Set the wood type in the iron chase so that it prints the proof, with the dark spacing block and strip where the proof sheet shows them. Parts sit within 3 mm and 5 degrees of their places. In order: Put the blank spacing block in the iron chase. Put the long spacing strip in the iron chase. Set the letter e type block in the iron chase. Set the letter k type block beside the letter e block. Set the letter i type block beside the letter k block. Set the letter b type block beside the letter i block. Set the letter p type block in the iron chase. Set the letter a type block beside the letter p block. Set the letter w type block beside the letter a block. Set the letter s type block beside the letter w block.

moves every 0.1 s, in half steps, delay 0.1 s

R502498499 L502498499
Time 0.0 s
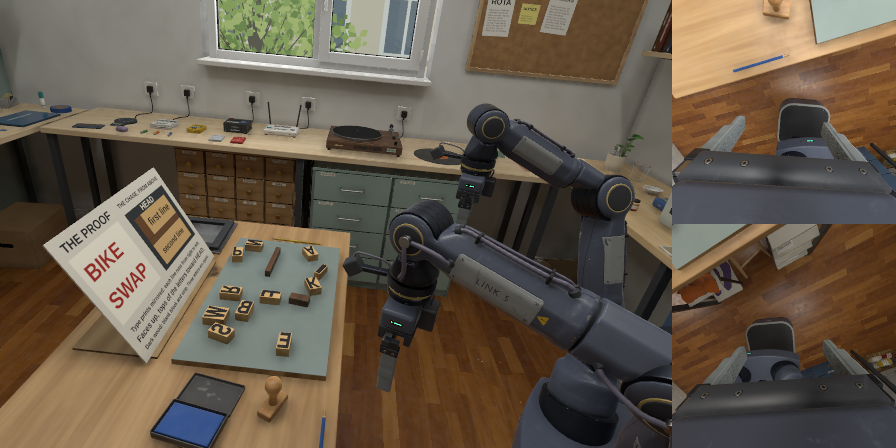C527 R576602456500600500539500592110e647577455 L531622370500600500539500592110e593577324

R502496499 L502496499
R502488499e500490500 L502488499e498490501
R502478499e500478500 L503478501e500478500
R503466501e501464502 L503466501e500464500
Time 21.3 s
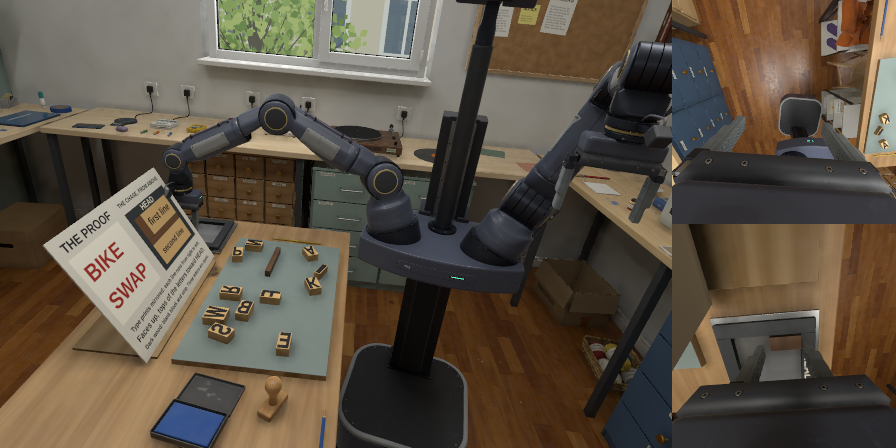C527 R392658524500600500400500503054e463562525 L613568409500600500404500526110e650524476

R603480504500502500500
R615496496500502500500
R618498487500502500500
R614498476
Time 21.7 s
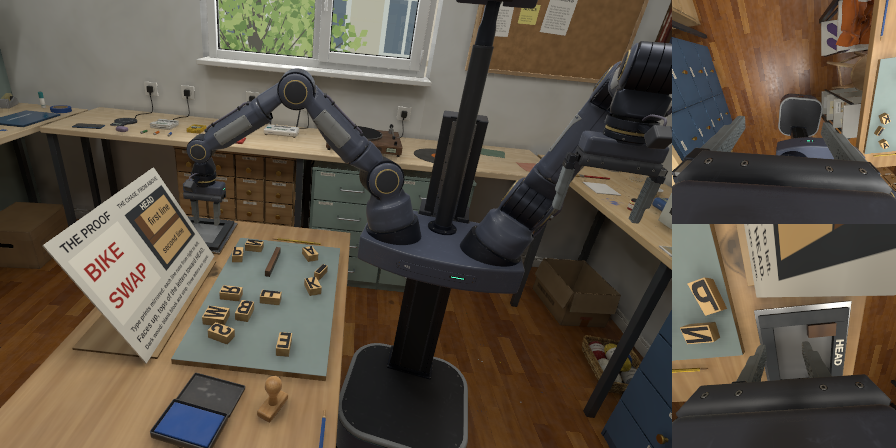C527 R412650524500600500400500505043e476545526 L613568409500600500404500526110e650524476

R612498465499502498500
R607498457
R607498452499502498500
R604498447502502499500
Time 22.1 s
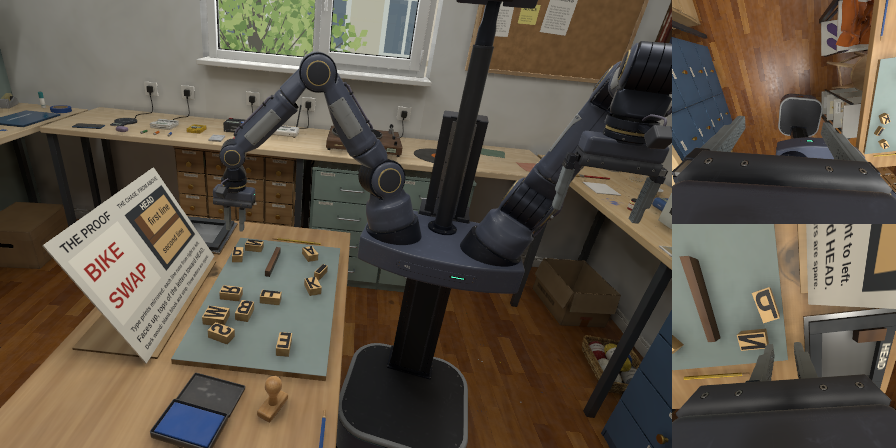C527 R435650517500600500400500506028e488534527 L613568409500600500404500526110e650524476

R601498444502504499500
R594502443
R583506448
R561518461
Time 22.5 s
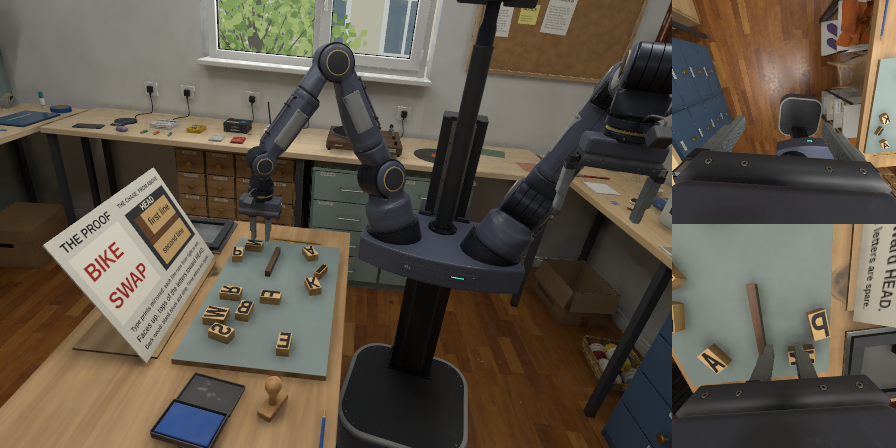C527 R456650505500600501400500508028e497529527 L613568409500600500404500526110e650524476

R534526479
R515520493
R504506500
hold
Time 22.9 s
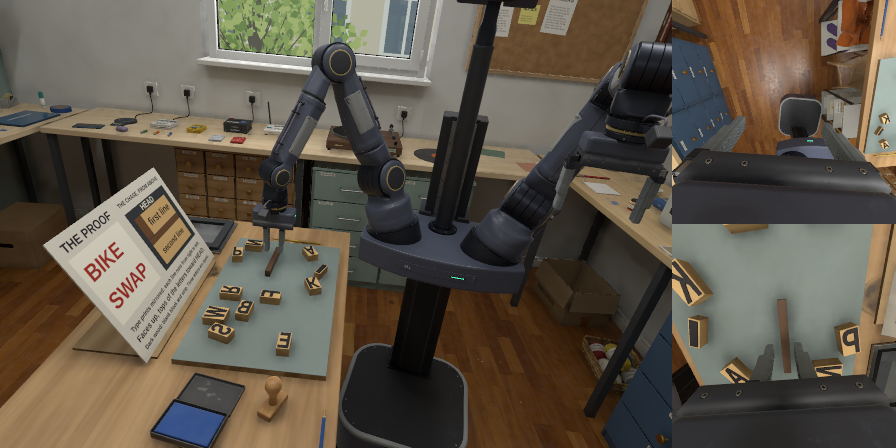C527 R464655499500600501400500508028e496529525 L613568409500600500404500526110e650524476

hold
hold
hold
R498500501
hold
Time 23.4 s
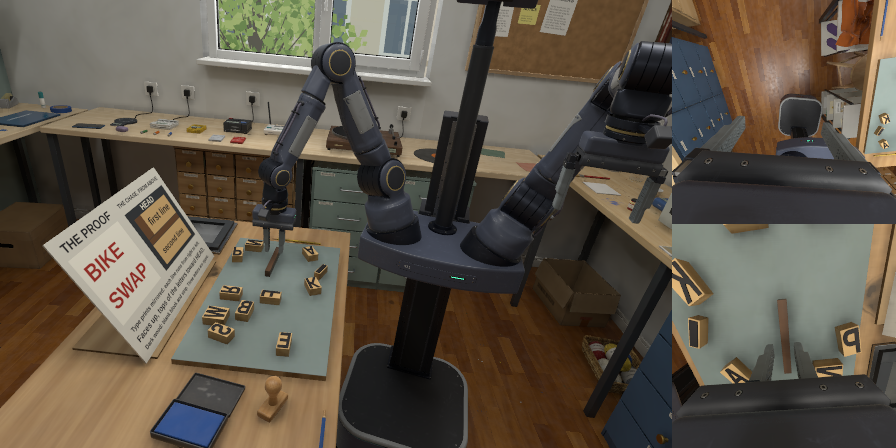C527 R464655499500600501400500508028e496529525 L613568409500600500404500526110e650524476

hold
hold
R501510502498502501500
R498522501
R498526501
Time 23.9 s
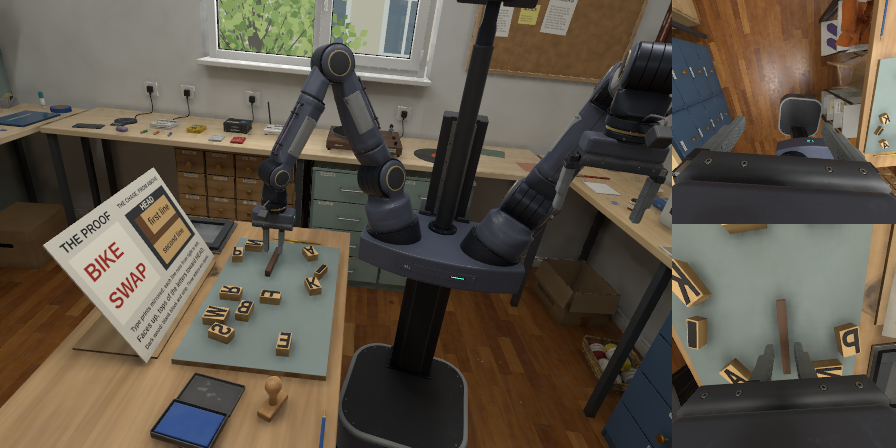C527 R464655499500600500400500509028e495529524 L613568409500600500404500526110e650524476

R501522502
R502520503
R501518502
R501512502
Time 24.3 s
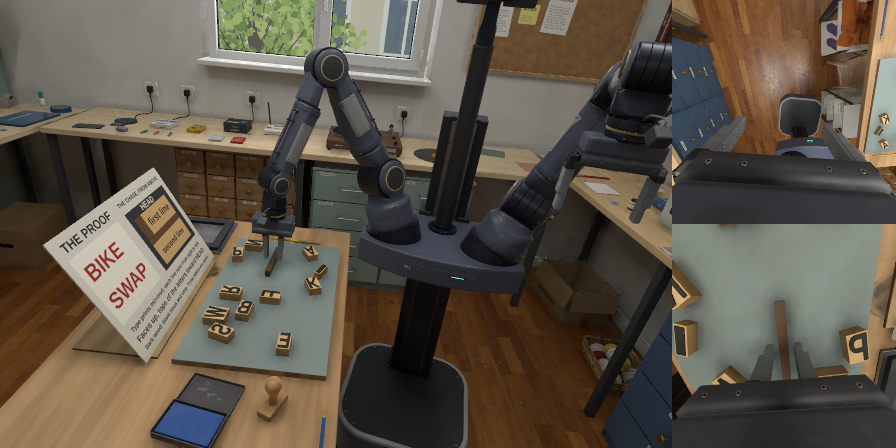C527 R463661499500600500400500509028e491532521 L613568409500600500404500526110e650524476

R500506500
R501502502
hold
hold
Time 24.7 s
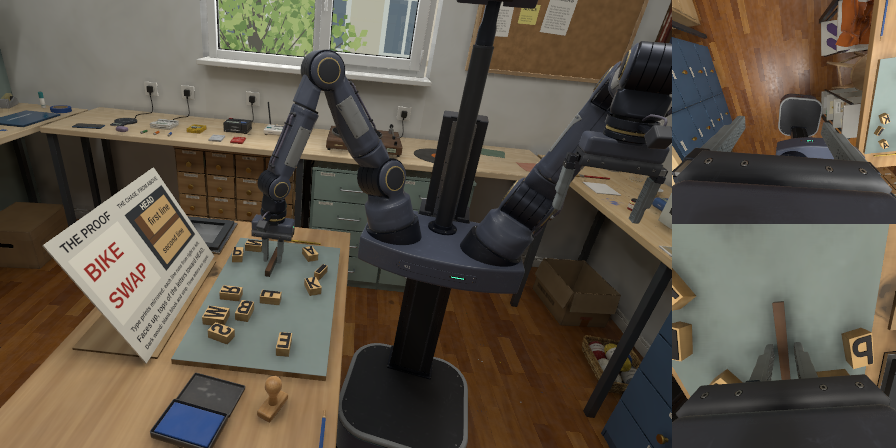C527 R463663499500600500400500509028e490533520 L613568409500600500404500526110e650524476

R503498501500500500482
hold
hold
hold
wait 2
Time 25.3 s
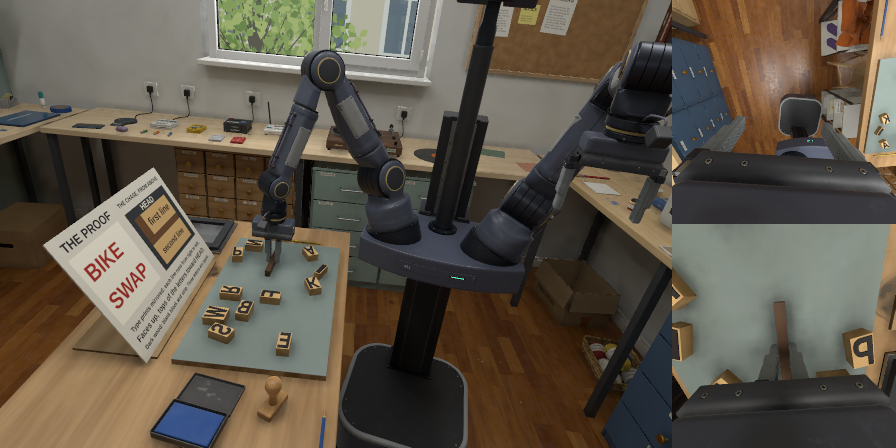C527 R464663499500600500400500509014e490533520 L613568409500600500404500526110e650524476

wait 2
R501480502
R498460504
R487440513
R469432526500498500500
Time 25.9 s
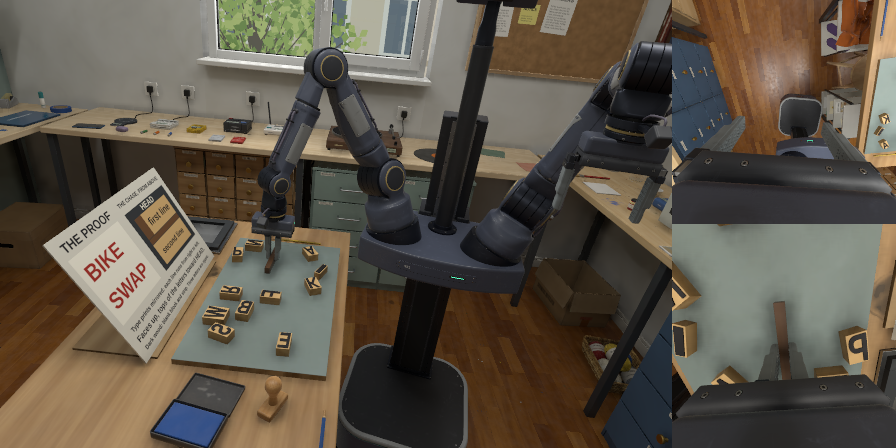C527 R463659499500600500400500509013e493531522 L613568409500600500404500526110e650524476

R442452547
R426482563500498500500
R415498572500498500500
R413498576500498500500
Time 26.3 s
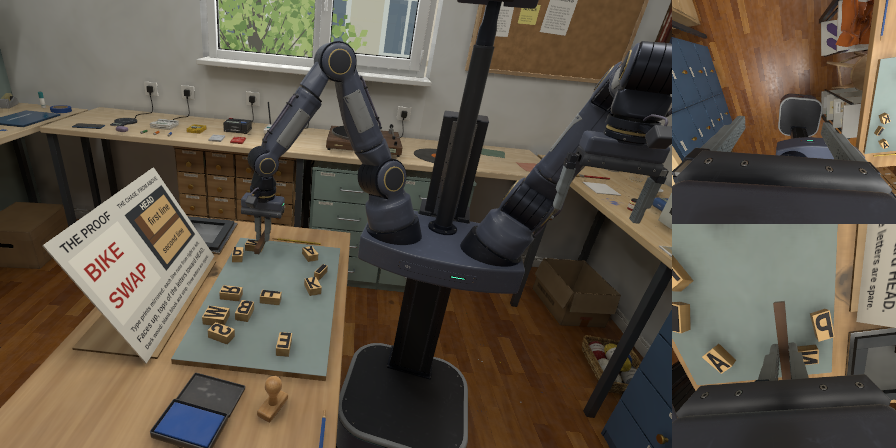C527 R453650508500600500400500508013e496529528 L613568409500600500404500526110e650524476

R413498576
R415498572501498502500
R410498568
R407498563500498500500
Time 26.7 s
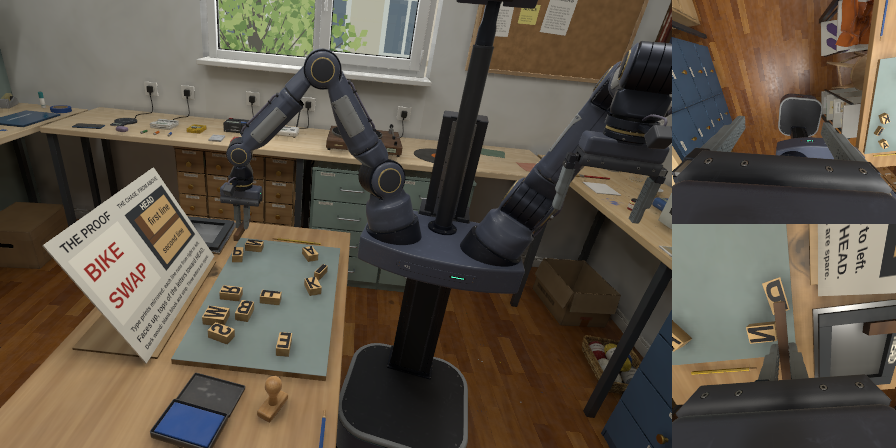C527 R435650523500600500400500507013e488534528 L613568409500600500404500526110e650524476

R402500554500498500500
R402500543499498503500
R405506532499498503500
R412514525
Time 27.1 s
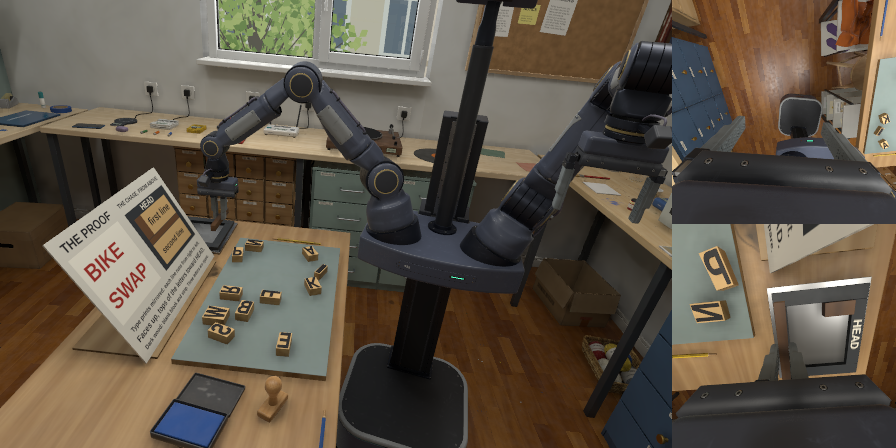C527 R414650534501600500400501505013e476544530 L613568409500600500404500526110e650524476

R439526515501498502500
R472530508
R493520504
R501506502
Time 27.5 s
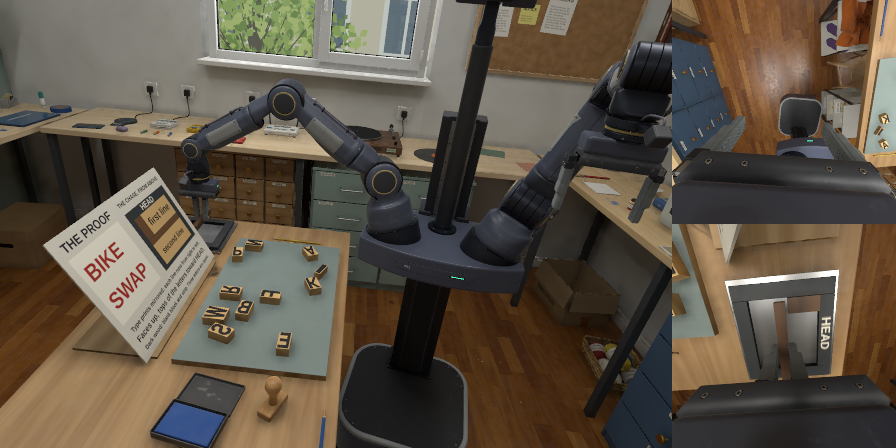C527 R401655538500600500400500504013e467555530 L613568409500600500404500527110e650524476

hold
hold
hold
hold
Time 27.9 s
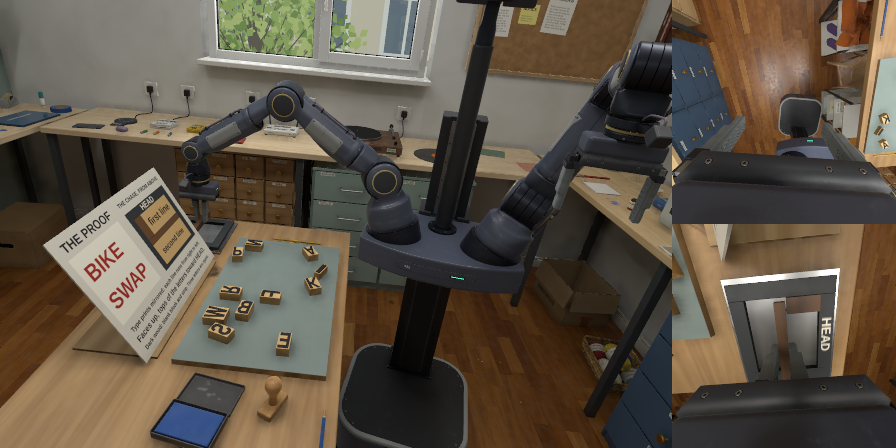C527 R401656538500600500400500504013e467555530 L613568409500600500404500526110e650524476

R503496501
R504496500
hold
hold
hold
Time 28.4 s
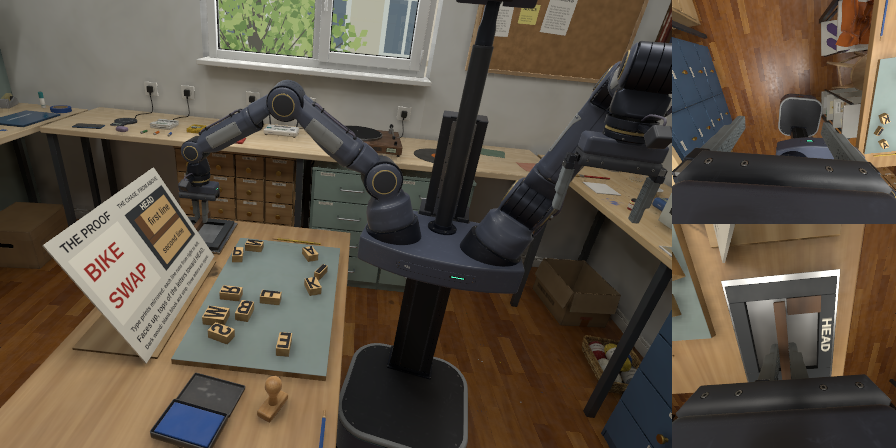C527 R401656538500600500400500504013e467555530 L613568409500600500404500526110e650524476

R502506503502500499500
R502516503506500499500
R503520501507500500500
R503518501507500500500
R501514502
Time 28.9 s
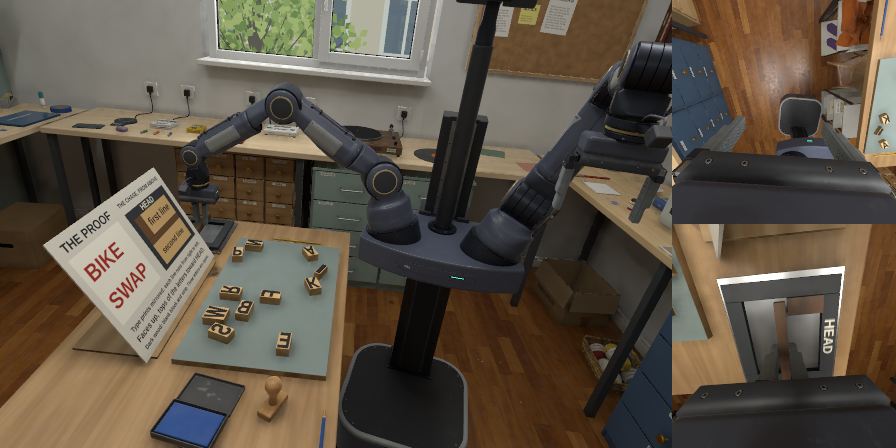C527 R401659538500600503400500504013e466557529 L613568409500600500404500526110e650524476

R501510502503500501500
R500506500
R501502497
R502500499
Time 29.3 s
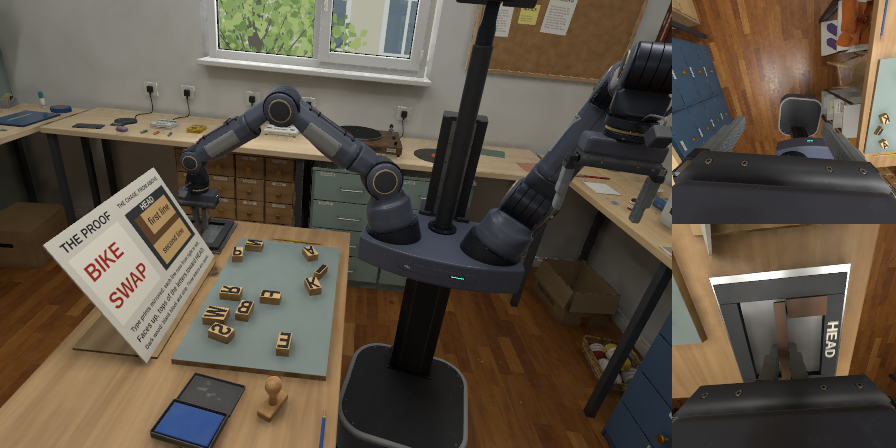C527 R401662538500600506400500504013e465559528 L613568409500600500404500526110e650524476

R502500499
R503502501497500499500
R501504502496500500500
R502504503494500501500
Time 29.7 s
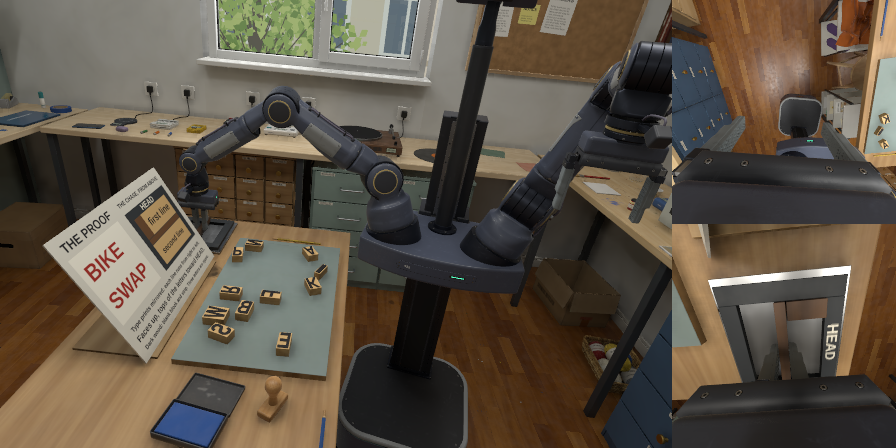C527 R401662537501600505400500504013e465559528 L613568409500600500404500526110e650524476

R503504501494500501500
R503504501493500500500
R501504502
hold
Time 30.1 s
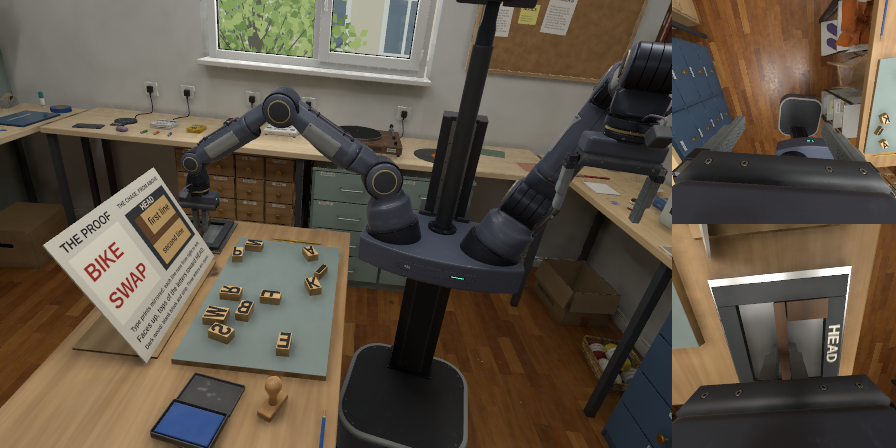C527 R401664537500600501400500504013e464560530 L613568409500600500404500526110e650524476

R503498501498500501500
hold
hold
R501498502500500500510
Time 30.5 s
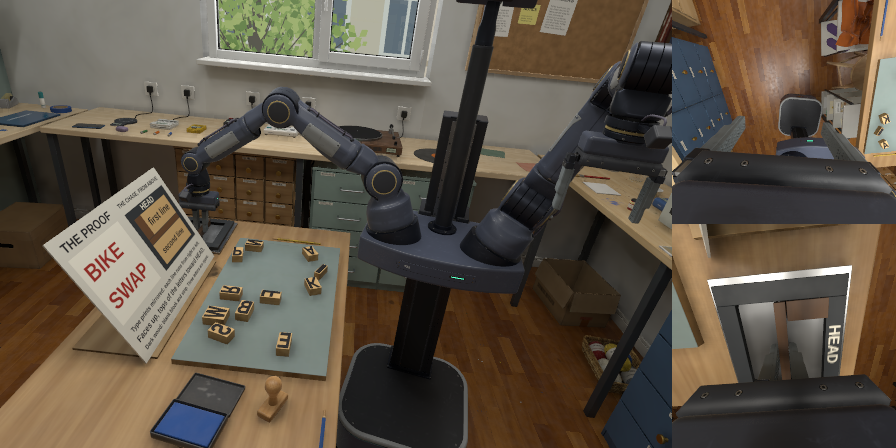C527 R401664538500600500400500504013e464560530 L613568409500600500404500526110e650524476

R501498502500500500505
hold
hold
hold
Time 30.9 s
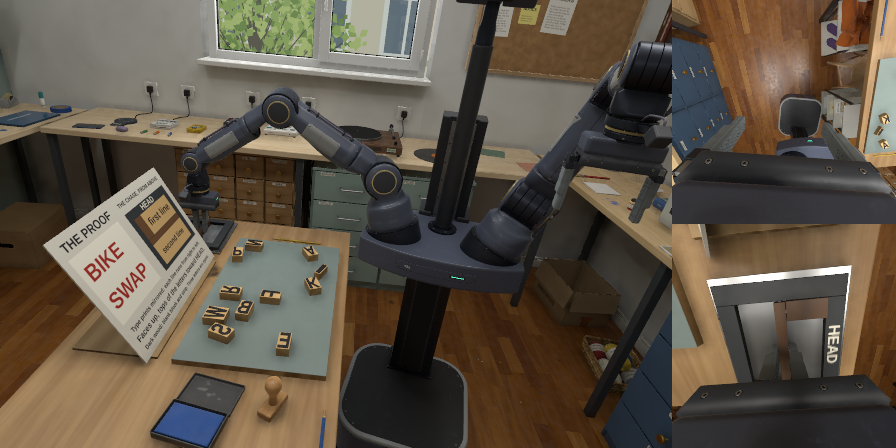C527 R400664538500600500400500504013e464560530 L613568409500600500404500526110e650524476

hold
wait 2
R503480501
R504458500
R516434492500504500500
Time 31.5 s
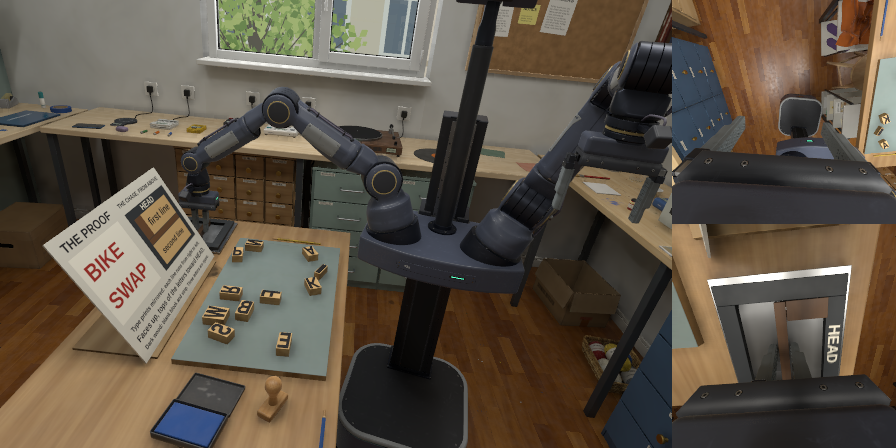C527 R400663538500600500400500504018e464559530 L613568409500600500404500526110e650524476

R530426480500512500540
R557448459500520500540
R579476441500528500540
R588494429500534500540
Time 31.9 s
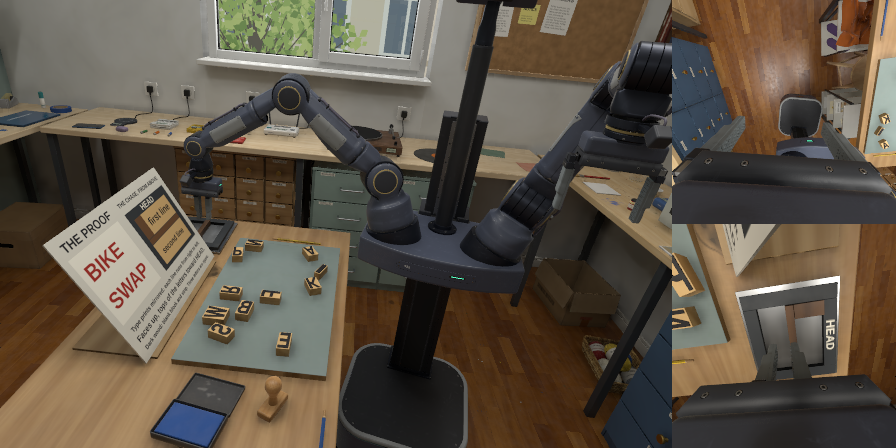C527 R406651533500600500401500512018e472549528 L613568409500600500404500526110e650524476

R588498426500534500540
R585498423500534500500
R580498419499534498500
R575498415499536498500
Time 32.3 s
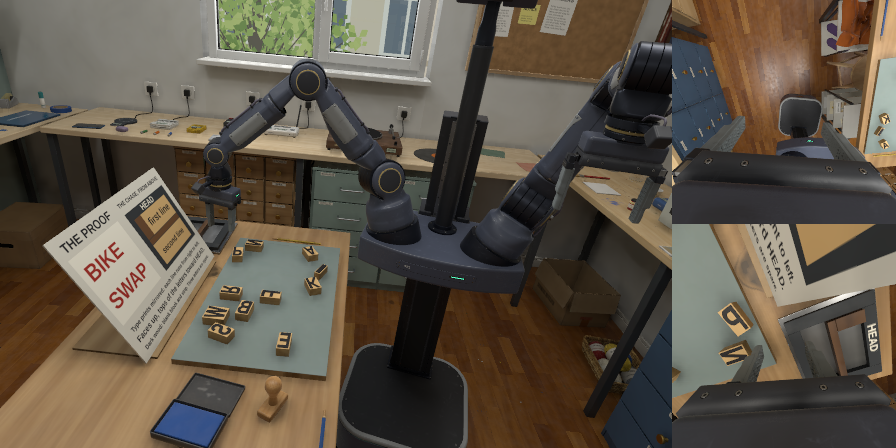C527 R422650519500600500405500532060e482539523 L613568409500600500404500526110e650524476

R573498412499536498500
R567498410500534500500
R565498407500534500500
R562498405500536500500
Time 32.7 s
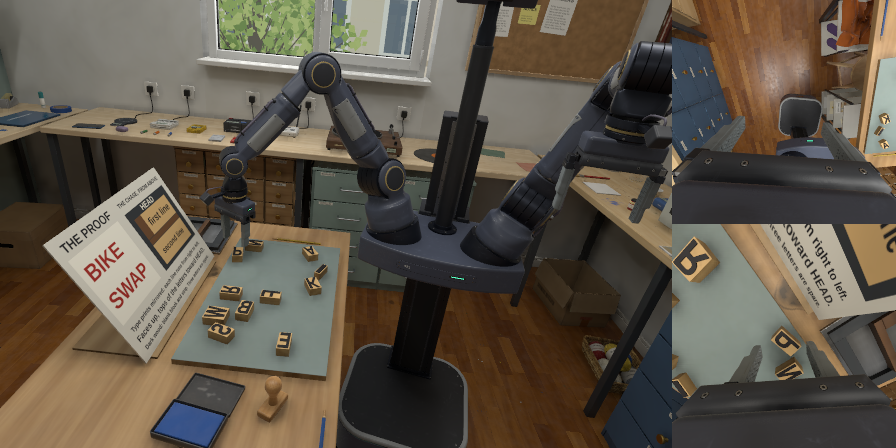C527 R438650498500600500418500557064e489534518 L613568409500600500404500526110e650524476

R561498403499536498500
R556500403499534498500
R555498402500536500500
R554498400500536500500
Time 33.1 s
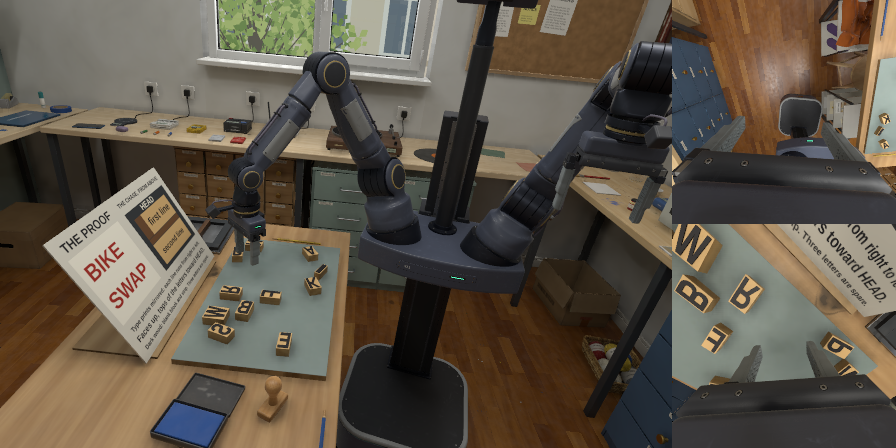C527 R450650478500600500435500576064e493533510 L613568409500600500404500526110e650524476

R553498403500534500500
R552498401500534500500
R552498401498534501500
R552498401497536499500
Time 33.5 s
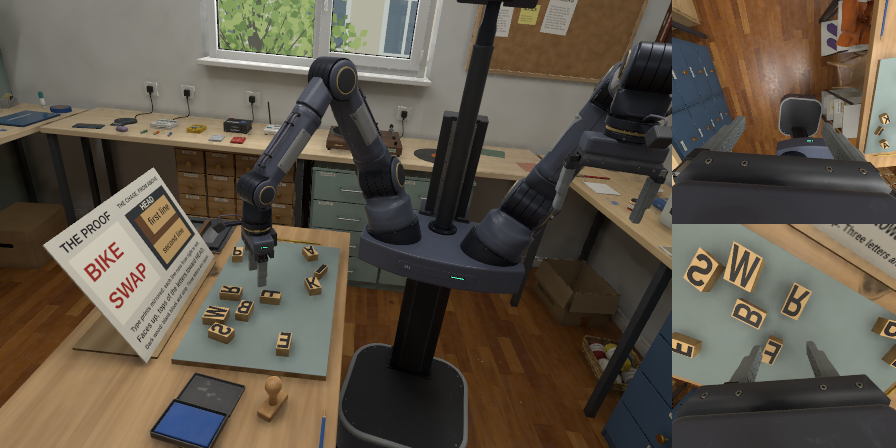C527 R461650457500600501456499590064e497535497 L613568409500600500404500526110e650524476

R555498402497536499500
R554498404500534500500
R559500404500534500500
R555502409498532501500
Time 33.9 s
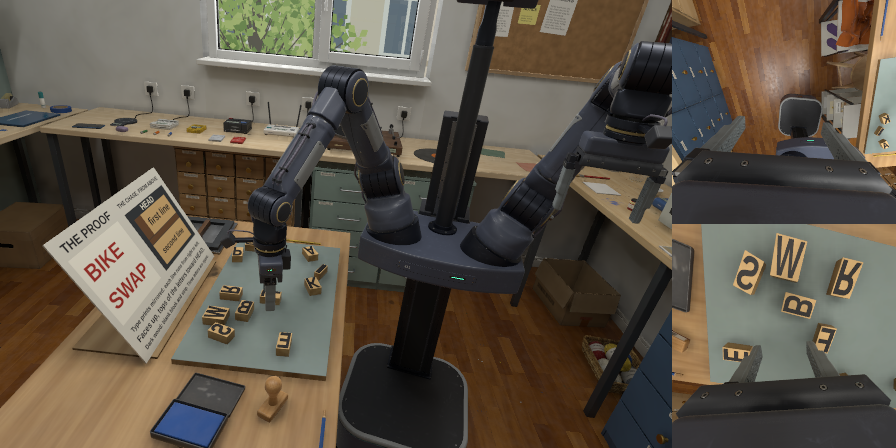C527 R472650436500600500480500598064e504539484 L613568409500600500404500526110e650524476

R551506418498530501500
R536518443499522498500
R519526470499512498500
R504520491
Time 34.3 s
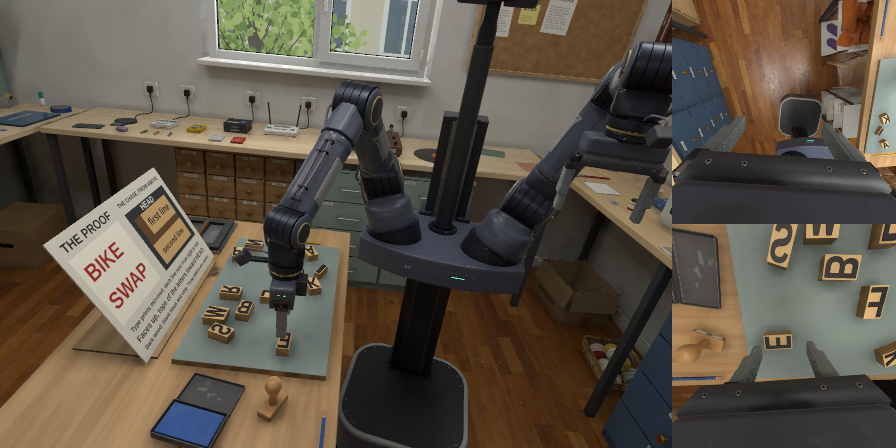C527 R482652419500600500501500600064e511545473 L613568408500600500404500526110e650524476

hold
R501498502498500501500
hold
hold
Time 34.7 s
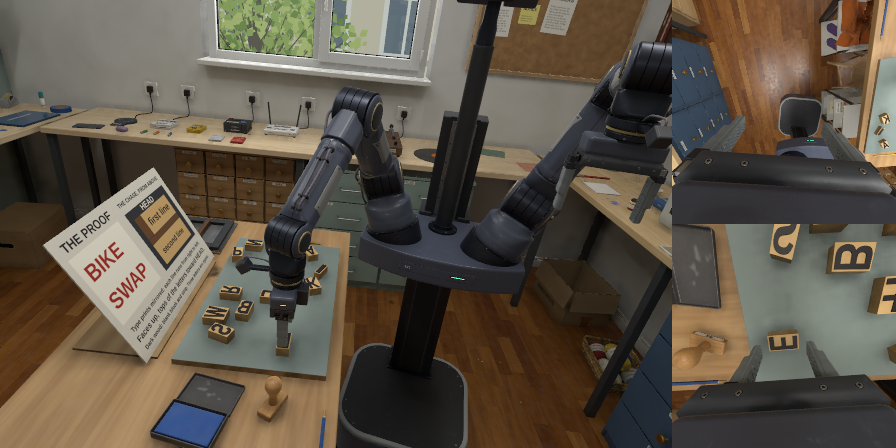C527 R482655417500600500503500600064e511546471 L613568409500600500404500526110e650524476

hold
hold
R499500503
R498500504
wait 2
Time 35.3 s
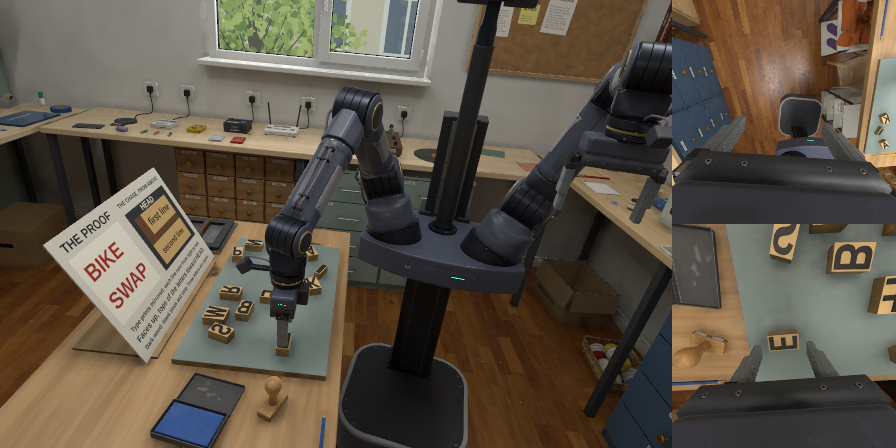C527 R482655417500600500503500600064e511546471 L613568409500600500404500526110e650524476

hold
R500510500
R500522500
R501526502
R501520502
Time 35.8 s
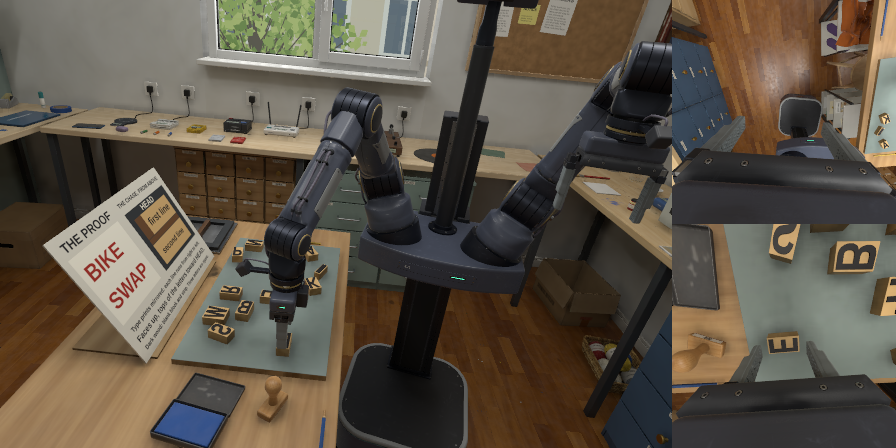C527 R482657417500600500503500600064e511548470 L613568409500600500404500526110e650524476

R501512502
R501506502
R501502502
hold
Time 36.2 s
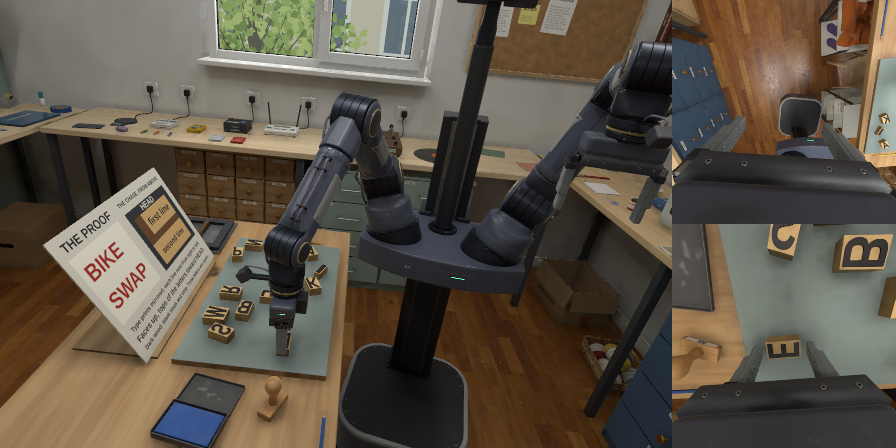C527 R482660417500600500503500600064e511549469 L613568409500600500404500526110e650524476

R501498502500500500483
hold
hold
hold
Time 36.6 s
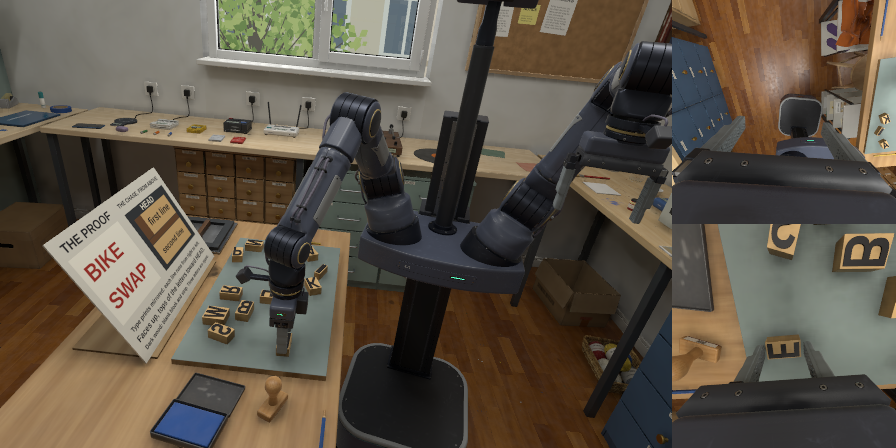C527 R482660417500600500503500600050e511549469 L613568409500600500404500526110e650524476

hold
hold
R501480502
R499458505500498500500
R489436521500494500500
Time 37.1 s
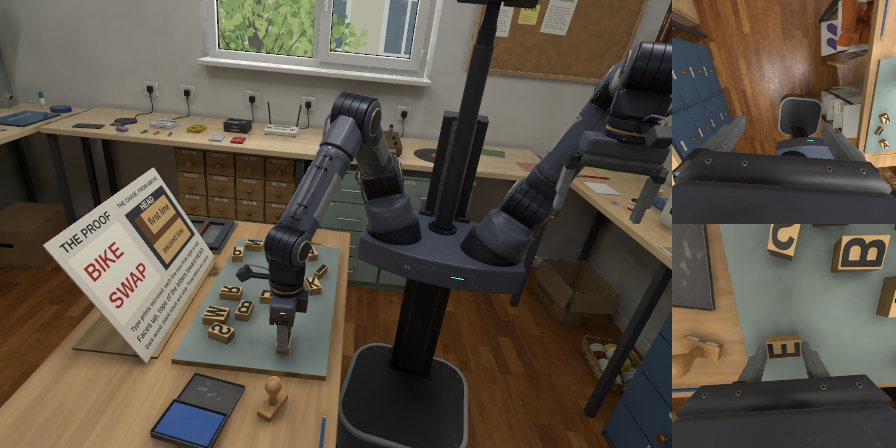C527 R482658417500600500503500600049e511549469 L613568408500600500404500526110e650524476

R476432542500486500500
R460454569500476500500
R446480593500468500500
R442498602502466499500
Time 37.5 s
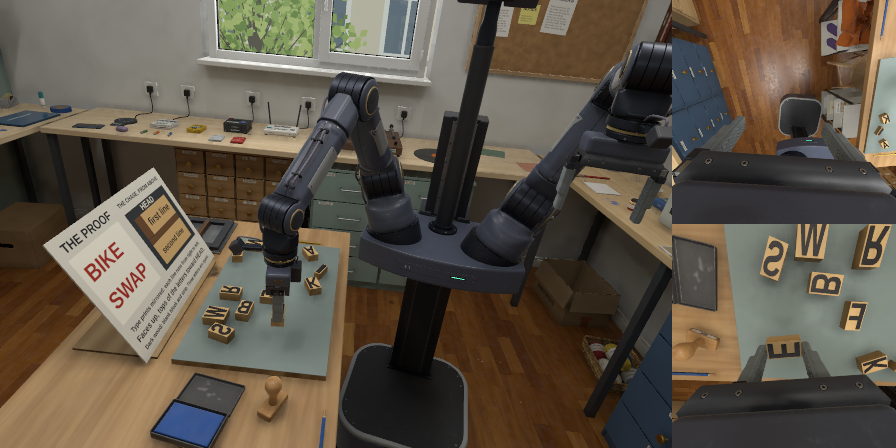C527 R476647428500600500490500599049e509540479 L613568409500600500404500526110e650524476

R445498603500466500500
R449498605500464500500
R453498605500466500500
R453500608502466499500
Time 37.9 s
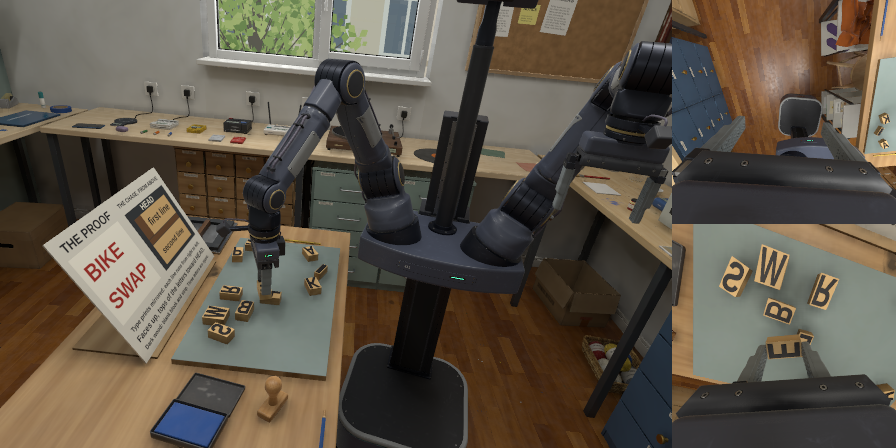C527 R465647449500600499465501594049e501535493 L613568409500600500404500526110e650524476

R452500610502466499500
R454498607500466500500
R453498608501466502500
R452498606501464502500
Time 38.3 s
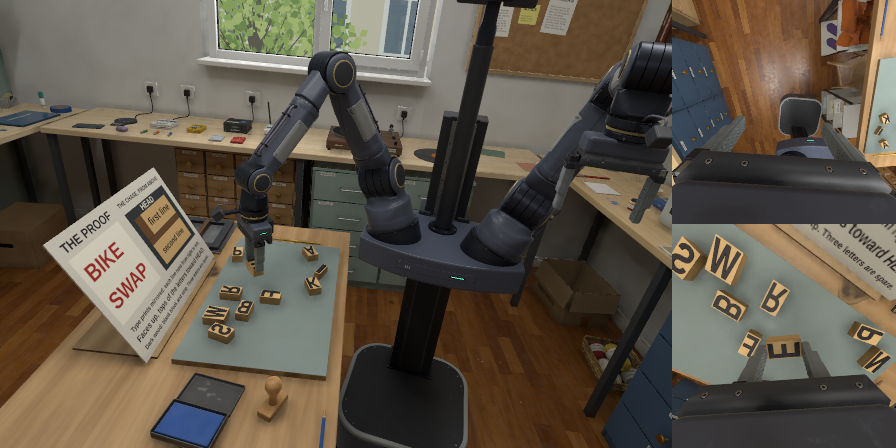C527 R455647472501600500443501582049e496532507 L613568409500600500404500526110e650524476

R449498605500464500500
R446498605500464500500
R441498601500464500500
R434498596501464502500
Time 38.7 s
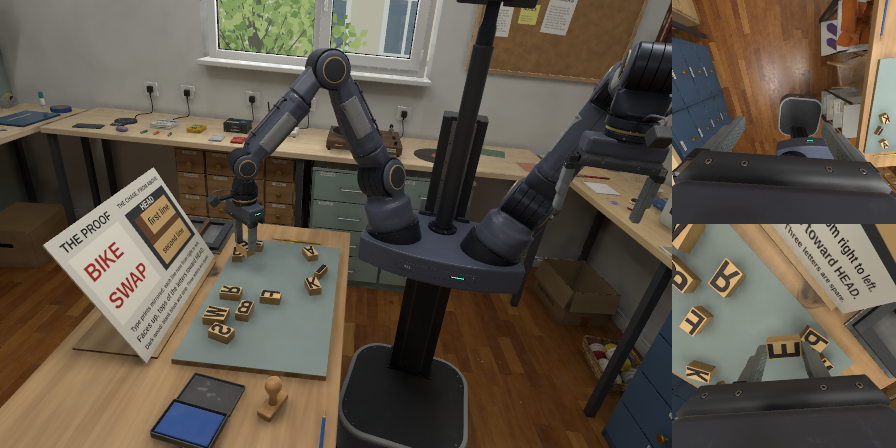C527 R444647494500600500424501565049e493532517 L613568409500600500404500526110e650524476

R428498590501466502500
R420498588500464500500
R416498581500464500500
R410500571501464502500
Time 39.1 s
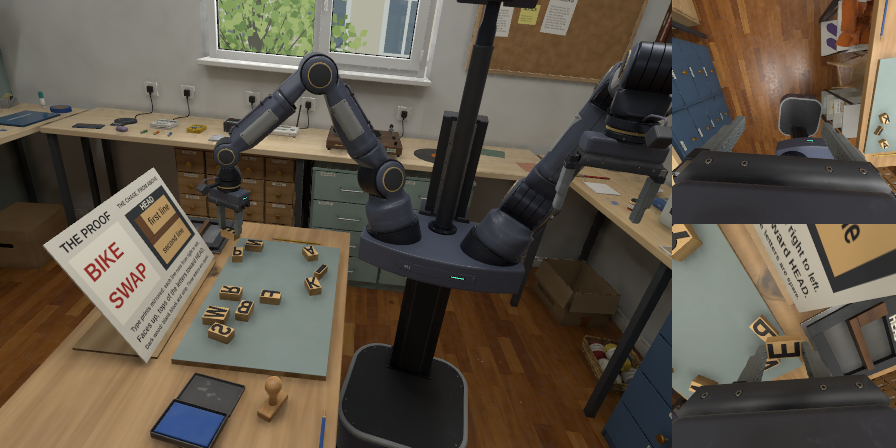C527 R428647512501600499410501543049e487535521 L613568409500600500404500526110e650524476

R406500561501466502500
R397498555500466500500
R393498548500468500500
R396504541501470502500
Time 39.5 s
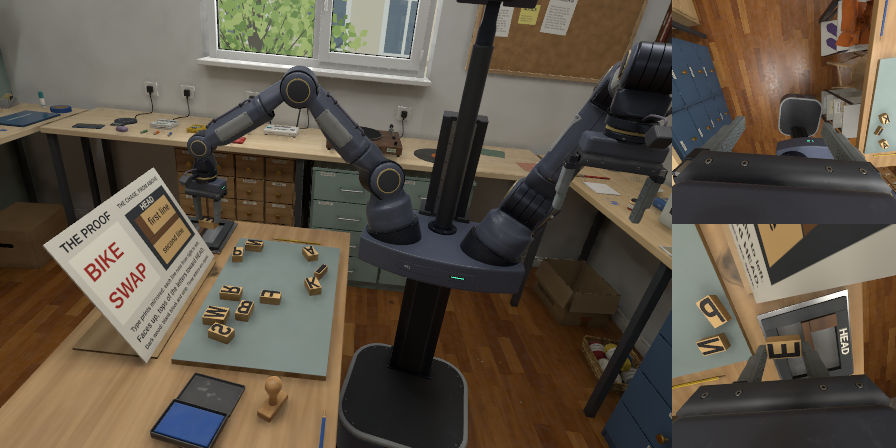C527 R408647525501600500402501520049e476545524 L613568409500600500404500526110e650524476

R411512535499474503500
R440526524499482503500
R469534511
R492522502501498502500
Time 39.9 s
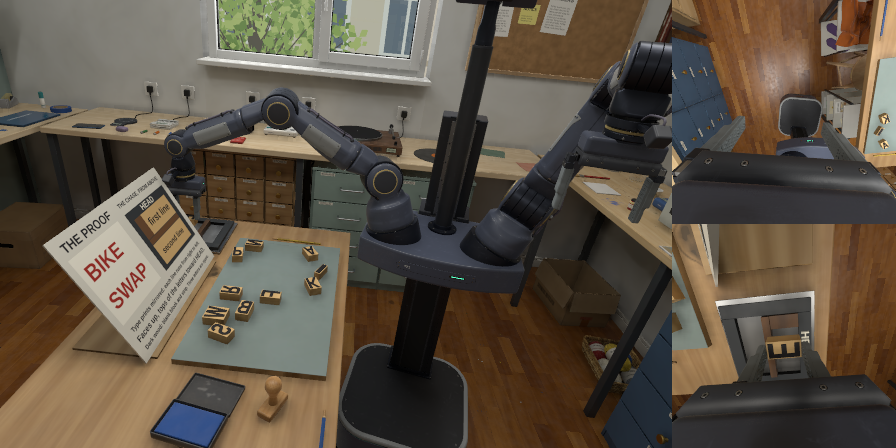C527 R392652531501600500400501504049e464560527 L613568409500600500404500526110e650524476

R500504500
R503498501
hold
hold
hold
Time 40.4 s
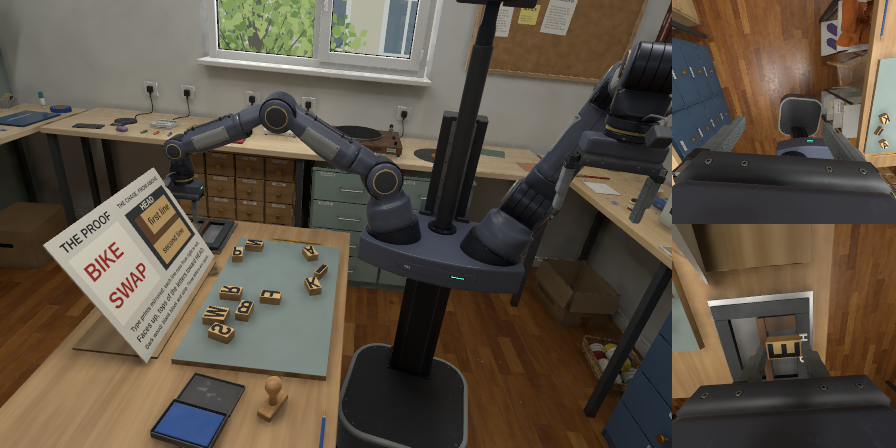C527 R391654532500600500400500504049e463563527 L613568409500600500404500526110e650524476

hold
R504496500
hold
hold
hold
